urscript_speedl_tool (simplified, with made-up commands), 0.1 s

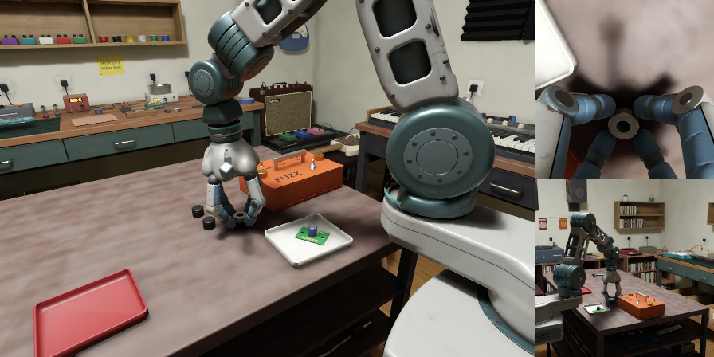R -66 315 536, 8 100 0, -76 6 64, 31, tips 0 -26 158, 25 0 157, 0 25 157, -26 0 158. Base. Camera 1222, -1 41 91, 100 3 0

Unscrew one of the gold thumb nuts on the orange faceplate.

speedl(in_tool([-0.001, -0.002, -0.039, 0.01, 0.01, 0.17]), a=5)
rq_move(204)
set_thumb([0.000, 0.000, 0.000])
set_index([0.000, 0.000, 0.000])
set_middle([0.000, 0.000, 0.000])
set_ring([0.000, 0.000, 0.000])
set_base([0.000, 0.000, 0.00])
